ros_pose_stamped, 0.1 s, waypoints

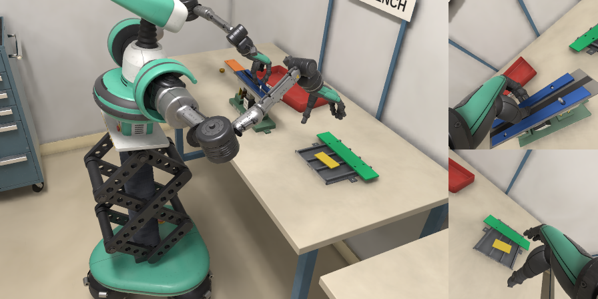R 494 -401 1070, 1 0 -100, 100 0 1, 96, tips 15 -12 123, 21 106 124, 4 106 125, -13 107 122, -28 104 102. L 492 -5 1011, 0 0 -100, -100 0 0, 13, tips 15 -32 124, 23 -59 126, 7 -60 125, -10 -41 58, -21 -40 53. Base. Camera -257 -1314 1750, 34 74 -58, 92 -40 2
right_pose: {position: {x: 0.4941, y: -0.4015, z: 1.0695}, orientation: {x: 0.707, y: 0.708, z: 0.003, w: 0.003}}
right_gripper: {position: 0.0960}
right_thumb: {thumb_x: 0.0149, thumb_y: -0.0120, thumb_z: 0.1231}
right_index: {index_x: 0.0211, index_y: 0.1057, index_z: 0.1242}
right_middle: {middle_x: 0.0040, middle_y: 0.1063, middle_z: 0.1253}
right_ring: {ring_x: -0.0125, ring_y: 0.1067, ring_z: 0.1216}
right_little: {little_x: -0.0281, little_y: 0.1044, little_z: 0.1022}
left_pose: {position: {x: 0.4922, y: -0.0048, z: 1.0114}, orientation: {x: -0.708, y: 0.706, z: 0.003, w: 0.000}}
left_gripper: {position: 0.0129}
left_thumb: {thumb_x: 0.0151, thumb_y: -0.0317, thumb_z: 0.1244}
left_index: {index_x: 0.0234, index_y: -0.0595, index_z: 0.1257}
left_middle: {middle_x: 0.0068, middle_y: -0.0598, middle_z: 0.1251}
left_ring: {ring_x: -0.0095, ring_y: -0.0407, ring_z: 0.0580}
left_little: {little_x: -0.0212, little_y: -0.0400, little_z: 0.0528}
base: {forward: 0.0000, left: 0.0000, turn_left: 0.000}

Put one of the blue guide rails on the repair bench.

right_pose: {position: {x: 0.4938, y: -0.4019, z: 1.0696}, orientation: {x: 0.707, y: 0.708, z: 0.003, w: 0.003}}
left_pose: {position: {x: 0.4924, y: -0.0056, z: 1.0398}, orientation: {x: -0.706, y: 0.708, z: -0.004, w: 0.000}}
left_gripper: {position: 0.0004}
left_thumb: {thumb_x: 0.0171, thumb_y: -0.0505, thumb_z: 0.1178}
left_index: {index_x: 0.0219, index_y: -0.0499, index_z: 0.1226}
left_middle: {middle_x: 0.0061, middle_y: -0.0513, middle_z: 0.1214}
left_ring: {ring_x: -0.0105, ring_y: -0.0415, ring_z: 0.0562}
left_little: {little_x: -0.0214, little_y: -0.0414, little_z: 0.0507}
